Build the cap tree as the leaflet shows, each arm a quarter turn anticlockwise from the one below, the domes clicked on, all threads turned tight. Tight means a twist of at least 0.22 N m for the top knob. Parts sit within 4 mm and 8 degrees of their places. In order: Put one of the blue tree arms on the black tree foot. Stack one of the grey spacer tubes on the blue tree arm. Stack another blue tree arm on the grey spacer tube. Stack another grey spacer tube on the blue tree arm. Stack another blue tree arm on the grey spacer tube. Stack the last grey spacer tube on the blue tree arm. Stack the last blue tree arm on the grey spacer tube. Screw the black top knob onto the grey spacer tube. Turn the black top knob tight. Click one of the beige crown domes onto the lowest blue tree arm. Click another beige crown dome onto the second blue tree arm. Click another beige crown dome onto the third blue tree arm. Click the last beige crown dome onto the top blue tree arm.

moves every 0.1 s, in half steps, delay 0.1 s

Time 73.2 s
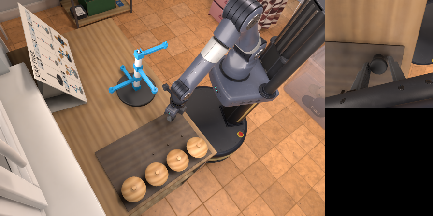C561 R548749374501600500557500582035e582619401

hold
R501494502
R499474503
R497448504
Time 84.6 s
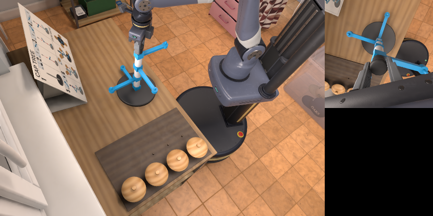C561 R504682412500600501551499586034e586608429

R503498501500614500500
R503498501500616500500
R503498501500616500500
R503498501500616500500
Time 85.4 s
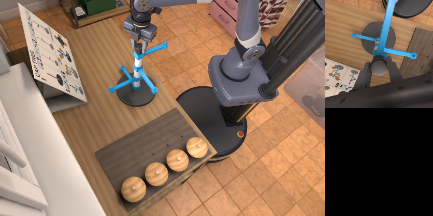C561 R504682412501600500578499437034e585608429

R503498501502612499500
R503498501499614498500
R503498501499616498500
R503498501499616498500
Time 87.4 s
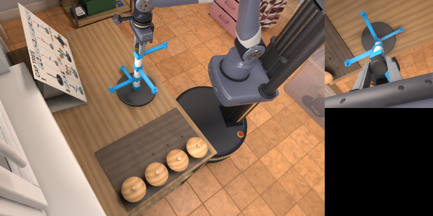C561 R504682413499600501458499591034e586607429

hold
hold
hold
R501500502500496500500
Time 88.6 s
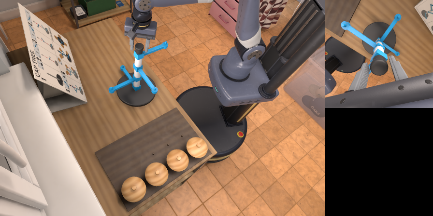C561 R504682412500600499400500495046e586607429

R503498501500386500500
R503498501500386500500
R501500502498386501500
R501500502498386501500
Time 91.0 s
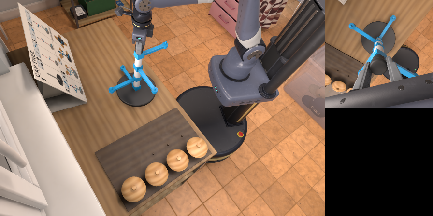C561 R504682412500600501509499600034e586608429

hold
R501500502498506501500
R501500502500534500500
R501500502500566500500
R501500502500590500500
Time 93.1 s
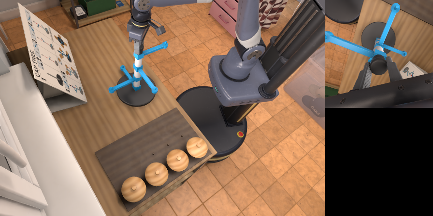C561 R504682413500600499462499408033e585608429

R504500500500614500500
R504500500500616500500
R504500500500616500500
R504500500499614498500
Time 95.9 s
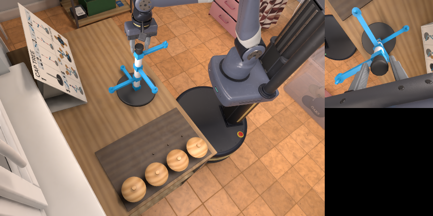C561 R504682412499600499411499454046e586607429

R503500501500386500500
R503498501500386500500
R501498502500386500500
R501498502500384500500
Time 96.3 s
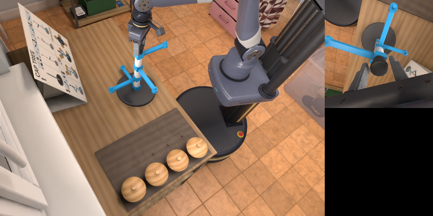C561 R504682412501600499476499403046e585608429

R503498501498384501500
R503498501498386501500
R501498502500386500500
R501498502500386500500
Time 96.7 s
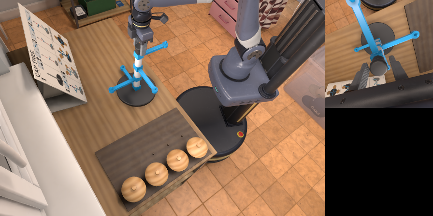C561 R505682412501600499558499419046e585608429

R503500501500386500500
R503500501498384501500
R501498502498386501500
R501498502501388502500
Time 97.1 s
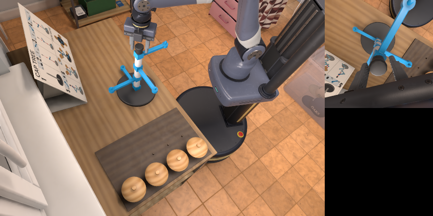C561 R505682412501600500600499492046e585608429

R501498502501386502500
R503498501500386500500
R501498502500386500500
R501500502498392501500
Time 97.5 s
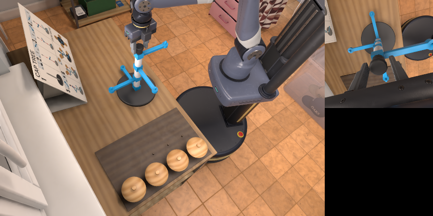C561 R505682412500600501564499577046e586608429

R501500502498406501500
R501498502500434500476
R503498501500470500500
hold
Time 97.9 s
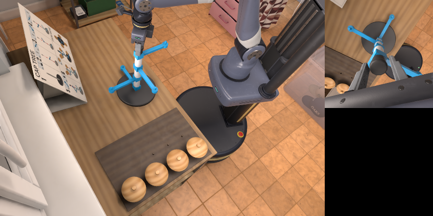C561 R504682412499600501510499600037e586607429

hold
hold
hold
R503500501500518500500
R503500501500550500500
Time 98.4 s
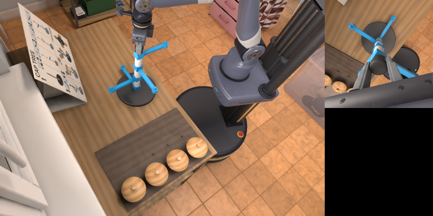C561 R504682412499600501509499600034e586607429

R503500501500580500500
R503500501500600500500
R503500501500610500500
R503500501500614500500
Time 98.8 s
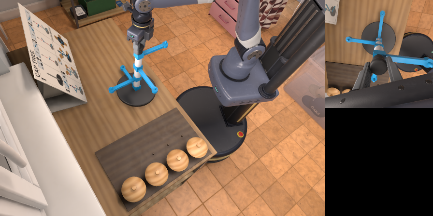C561 R504682412500600501559499581034e586608429

R503500501500614500500
R504500503500616500500
R504500503500614500500
R504500503499614498500
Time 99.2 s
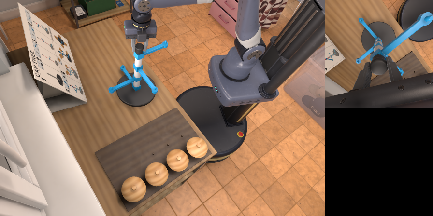C561 R504682412500600501600500497034e585608429

R504500503499614498500
R504500503499616498500
R504500503499614498500
R505500502499612498500
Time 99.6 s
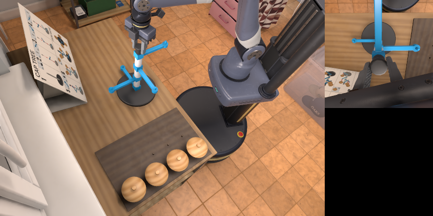C561 R504682412500600500571500429034e585608429

R505500502499614498500
R505500502499614498500
R505500502499616498500
R505500502499616498500
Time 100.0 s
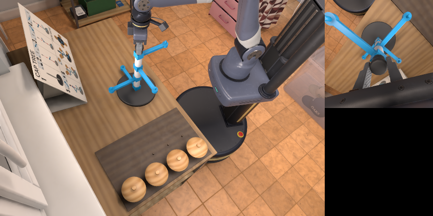C561 R504682412500600499494499400034e585608429

R505500502499616498500
R504500500499612498500
R504500500499614498500
R504500500499614498500
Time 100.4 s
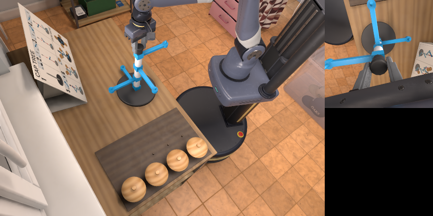C561 R504682413499600499414499449034e586607429

R504500500499616498500
R504500500500612500500
R504500500500614500500
R504500500499614498500
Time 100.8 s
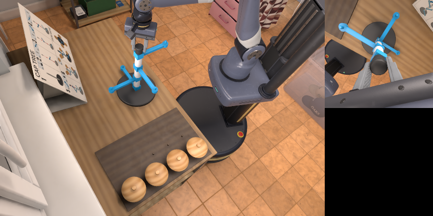C561 R504682413499600500402499522034e586607429

R503500501500606500500
R503500501500592500500
R503500501500566500500
R503500501500530500500
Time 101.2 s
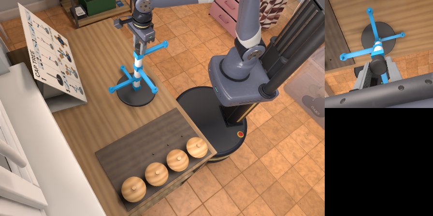C561 R504682413499600501452499588034e586607429

hold
hold
R503500501500500500512
hold
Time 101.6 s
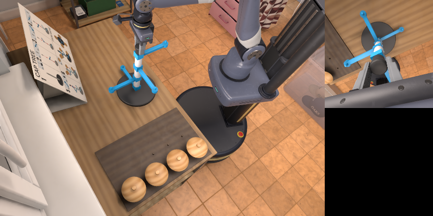C561 R504682413499600501458499591034e586607429

hold
hold
R501498502500494500500
R501498502500468500500
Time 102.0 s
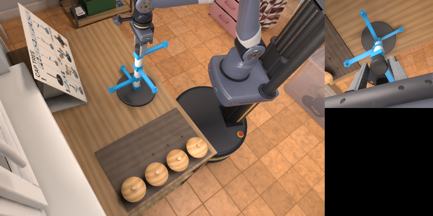C561 R505683412499600501458499591046e586607429

R501498502498436501500
R500498500498408501500
R502498499500394500500
R503500501500390500500
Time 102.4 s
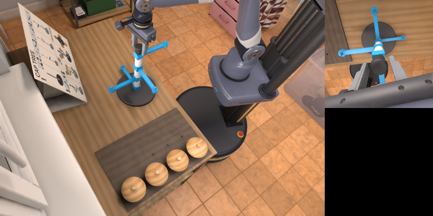C561 R504682413499600500424499565046e586607429

R501500502500390500500
R501498502500388500500
R501498502500386500500
R503498501498386501500
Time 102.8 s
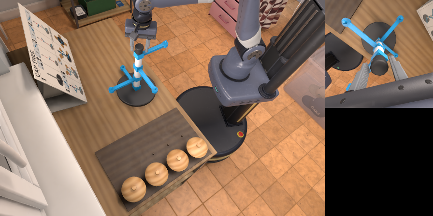C561 R504682412499600499401499487046e586607429

R503500501498386501500
R501498502500388500500
R501498502500388500500
R501500502500386500500
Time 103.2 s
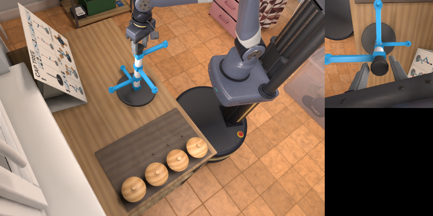C561 R504682412500600499444499417046e586608429

R503500501500390500500
R502498499500400500500
R501498502500420500476
R501498502500454500500
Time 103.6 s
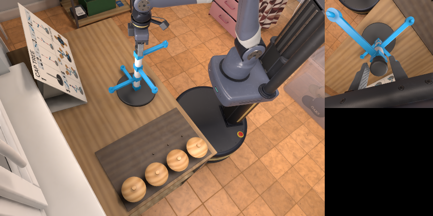C561 R504682412501600500529499404046e585608429

hold
hold
R503498501498504501500
R503498501500526500500
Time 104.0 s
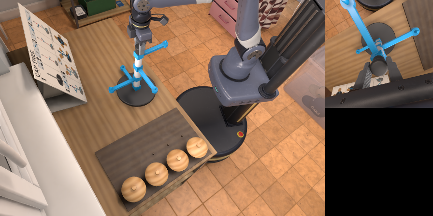C561 R504682413501600500541499409034e585608429

R502498499500554500500
R503498501500576500500
R503498501500586500500
R503498501500590500500
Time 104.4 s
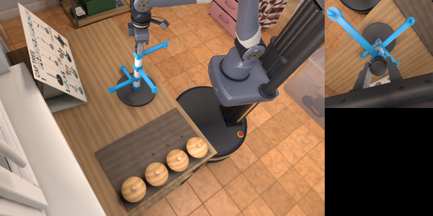C561 R504683412501600499507499400034e585608429

R503498501500594500500
R503498501500594500500
R503498501500592500500
R503498501500580500500
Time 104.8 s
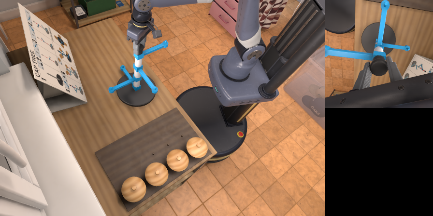C561 R504683412500600499435499424034e586607429

R504498503500570500500
R504498503500556500500
R504498503502546499500
R504498503502550499500
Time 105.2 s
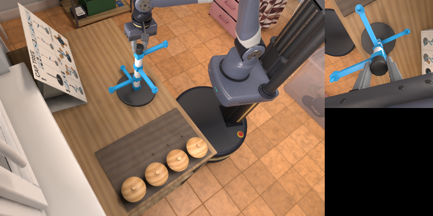C561 R504683412499600499407499462034e586607429

R504498503499554498500
R504498503499552498500
R504498503501542497500
R504498503501526497500
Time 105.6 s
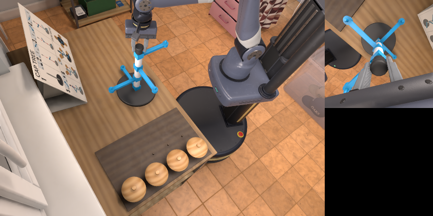C561 R504683412499600499400499494034e586607429

hold
hold
R504498503501514497500
R504498503501528497500
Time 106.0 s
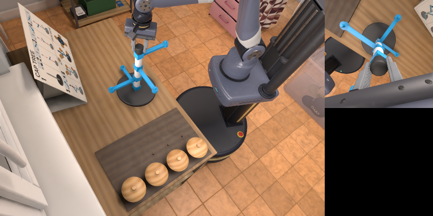C561 R504683412499600499400499505034e586607429

R504498503501538497500
R504498503499542498500
R504498503499540498500
R504498503499534498500
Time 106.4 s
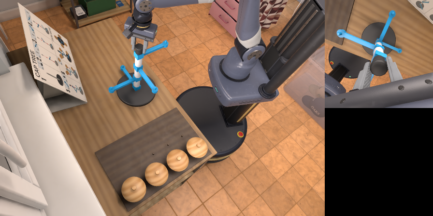C561 R504683412498600500405498532034e586607429

R504498503499522498500
hold
hold
R504498503499504498516
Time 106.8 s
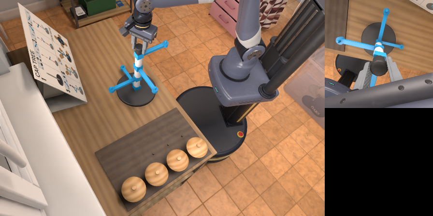C561 R504683412498600500410498543034e586607429

hold
hold
hold
R503494501
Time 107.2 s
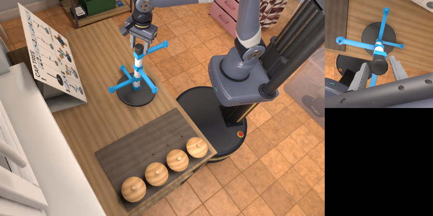C561 R504682413499600500410499544050e586607429

R502474499
R499454489
R487458457495500503500
R477476424488500506481
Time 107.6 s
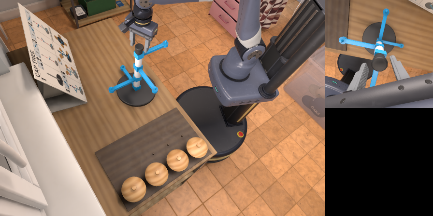C561 R504677411499600499410499544050e587607429

R471490403486500507500
R470494396484498508500
R473500395483498506500
R478506395483500506500
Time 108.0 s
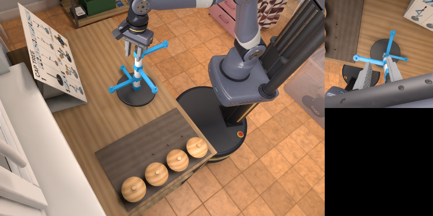C561 R498674392494599490410499544031e582610423

R484514394482500509500
R490520397482500509500
R500530399482500509500
R506538402482500509500
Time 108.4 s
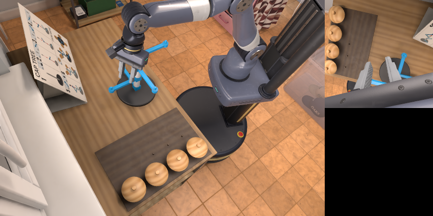C561 R494678366488596476410500544031e578616414

R514546403482500509500
R519548410484500508500
R523552412484500508500
R523554412482500509500
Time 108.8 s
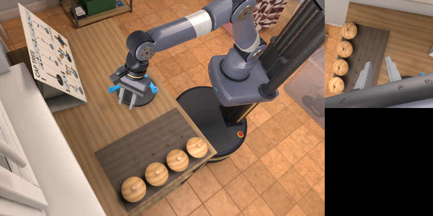C561 R496687347483593466410500544031e578618408

R524554411482500509500
R523552412484498508500
R523552412483498506500
R523554412483500506500
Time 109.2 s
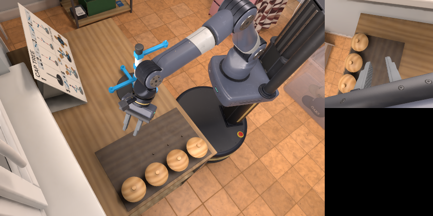C561 R501700325478586454410500543031e578623398

R523552414484500508500
R523552414484500508500
R523550417484500508500
R521548422484500508500
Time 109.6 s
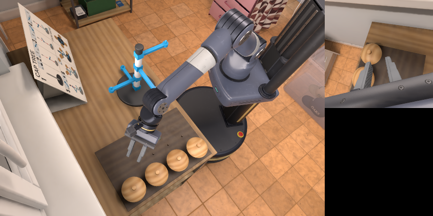C561 R506711307474580445410500543031e578628391

R518538435486500507500
R513524455491500505500
R507510478
hold
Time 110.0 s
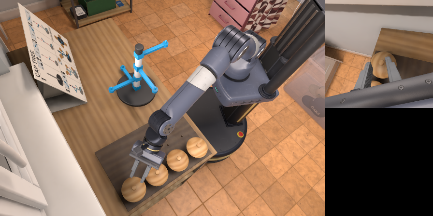C561 R509720292471573438410500543031e578637382

R501498502498500501500
hold
hold
R495520496
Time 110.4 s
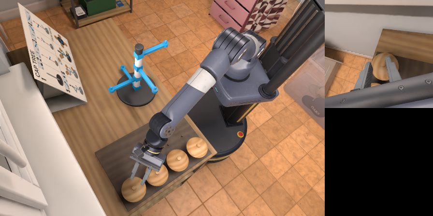C561 R509720292471573438410500543031e578637382

R490542489
R488554486
R491550487
R495542489
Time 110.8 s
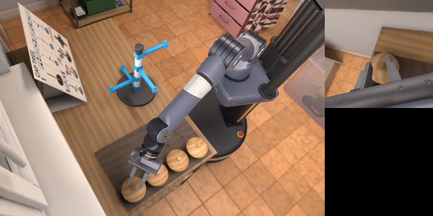C561 R507729289471573438409500543031e574645378

R496534493
R499520498
R501508502
hold
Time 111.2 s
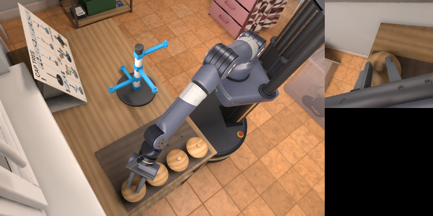C561 R506736287471573438409500543031e573649377

hold
R501498502500500500477
hold
hold
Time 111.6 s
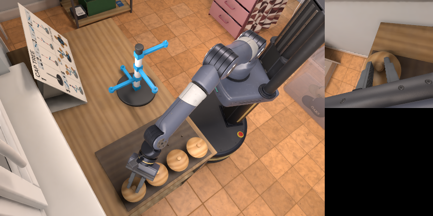C561 R506736287471573438410500543021e573650377

hold
hold
hold
R502482504
R499458507
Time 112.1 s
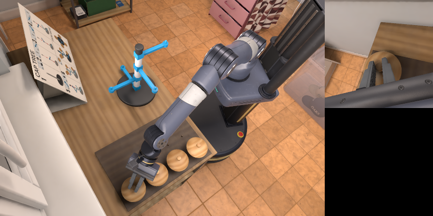C561 R506736287471573438409500543016e573650377

R491442527500502500500
R475440557500506500500
R465444581500508500500
R459448591500508500500
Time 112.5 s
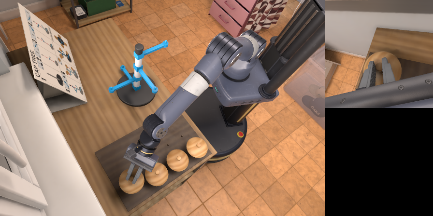C561 R502725296469573439411500545016e574642381

R458452593500508500500
R460452592500508500500
R459450595500510500500
R459452595500510500500
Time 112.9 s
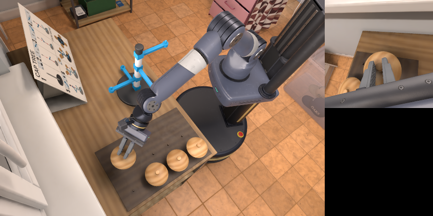C561 R493714315465573441414500551016e573631393

R459452595500510500500
R458450593500510500500
R460450592500508500500
R458450593500508500500
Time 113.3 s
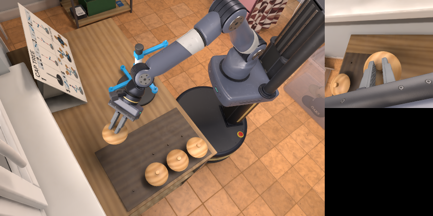C561 R484704336461573443418500557016e573624404

R460452594500510500500
R460452592500510500500
R459452595500508500500
R457450596501508502500
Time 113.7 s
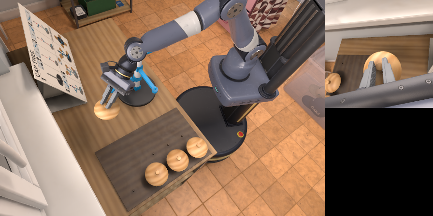C561 R474693358457573446422500563016e573619417

R460452594500510500500
R462450593500510500500
R469452597500510500500
R480456602500510500500
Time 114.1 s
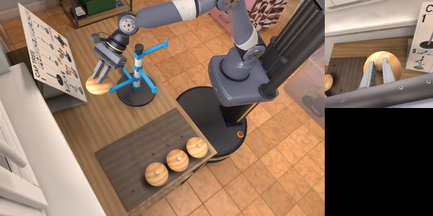C561 R466684376454573449426500567016e572617423

R498462606500510500500
R515468605501510502500
R533476604501512502500
R549484596500512500500
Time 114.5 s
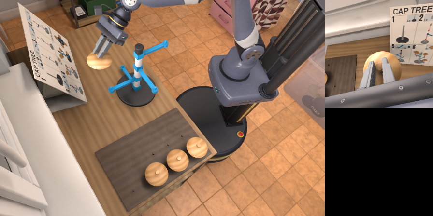C561 R467676399450572453431500573016e576613432

R561488593500510500500
R568492589500508500500
R574496588502508499500
R574498583501508497500
